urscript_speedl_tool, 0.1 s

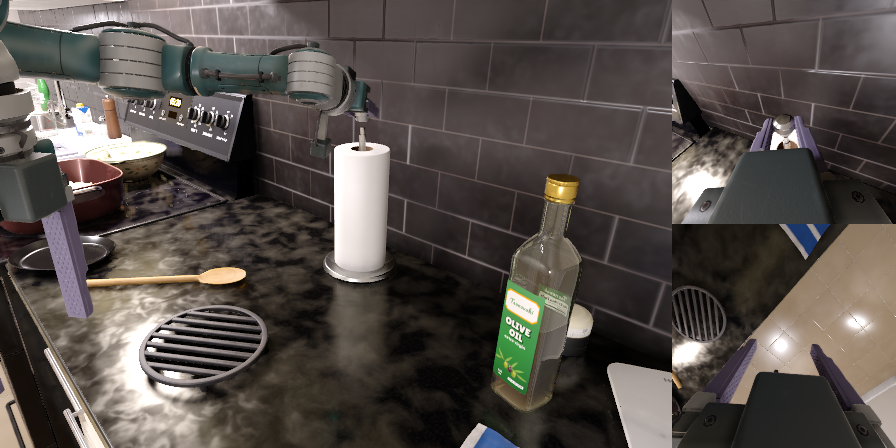R -219 206 274, 0 100 0, -16 0 -99, 80. L 44 133 802, 33 33 88, 94 0 -35, 31. Camera 436, 0 39 92, 100 0 0

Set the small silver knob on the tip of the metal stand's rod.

speedl(in_tool([0.000, 0.000, 0.000, 0.00, 0.00, 0.00]), a=5) # right
rq_move(0) # right
speedl(in_tool([-0.019, -0.002, 0.009, 0.00, 0.00, 0.00]), a=5) # left
rq_move(188) # left
